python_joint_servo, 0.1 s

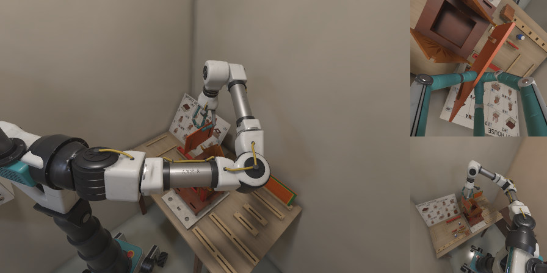R joints 73 71 -54 101 -87 103 145, 475 -344 412, 9 14 -99, 45 88 16, 1, tips 0 -9 199, 3 4 199, -5 4 198. Torso joints 509. Base. Camera -206 -522 1037, 70 16 -69, 29 -96 7
arm.servo_j([1.273, 1.243, -0.937, 1.755, -1.526, 1.789, 2.539])
arm.gripper.move(0.001)
arm.move_thumb(0.000, -0.009, 0.199)
arm.move_index(0.003, 0.004, 0.199)
arm.move_middle(-0.005, 0.004, 0.198)
torso.move(0.509)
base.move(0.000, 0.000, 0.000)

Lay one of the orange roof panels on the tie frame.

arm.servo_j([1.203, 1.294, -0.953, 1.852, -1.516, 1.723, 2.645])
arm.gripper.move(0.006)
arm.move_thumb(0.000, 0.005, 0.194)
arm.move_index(-0.012, -0.007, 0.191)
arm.move_middle(0.009, -0.005, 0.191)
